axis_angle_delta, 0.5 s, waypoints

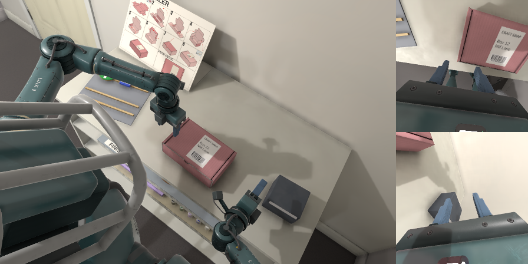R 472 -234 149, 97 -1 -26, 26 0 97, 50. L 449 123 159, 1 -1 -100, 0 -100 1, 60. Base. Camera 65 -217 968, 46 26 -85, 62 -78 9

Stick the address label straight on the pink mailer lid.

right position: 0.0 0.0 0.0
left position: -0.3 4.5 1.6; rotation: 0.77 0.63 0.06 0.2
